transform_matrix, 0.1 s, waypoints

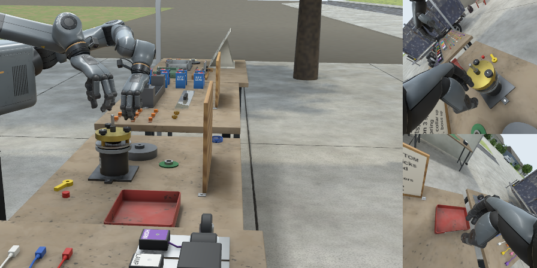R 672 -224 292, 1 0 -100, 97 -25 1, 33, tips 17 22 123, 26 71 125, 6 72 125, -13 41 67. L 571 83 190, 0 1 -100, -23 97 1, 28, tips 17 -25 123, 26 -70 124, 6 -69 124, -13 -40 66. Base. Camera 1490 -1343 591, -40 87 -27, 91 42 1
right matrix: 0.253 0.967 0.006 0.672 0.967 -0.253 0.001 -0.224 0.003 0.005 -1.000 0.292; gripper: 0.033; thumb: 0.017 0.022 0.123; index: 0.026 0.071 0.125; middle: 0.006 0.072 0.125; ring: -0.013 0.041 0.067
left matrix: -0.973 -0.232 0.003 0.571 -0.232 0.973 0.007 0.083 -0.004 0.006 -1.000 0.190; gripper: 0.028; thumb: 0.017 -0.025 0.123; index: 0.026 -0.070 0.124; middle: 0.006 -0.069 0.124; ring: -0.013 -0.040 0.066
base: 0.000 0.000 0.000

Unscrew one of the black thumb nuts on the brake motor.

right matrix: 0.254 0.967 0.008 0.672 0.967 -0.254 0.008 -0.223 0.009 0.006 -1.000 0.292; thumb: 0.017 0.022 0.124; index: 0.025 0.071 0.125; middle: 0.006 0.071 0.125; ring: -0.013 0.040 0.066
left matrix: -0.987 -0.162 0.009 0.592 -0.162 0.987 0.005 0.027 -0.010 0.003 -1.000 0.229; gripper: 0.032; thumb: 0.017 -0.022 0.124; index: 0.026 -0.072 0.125; middle: 0.006 -0.071 0.125
base: 0.000 0.000 -0.001
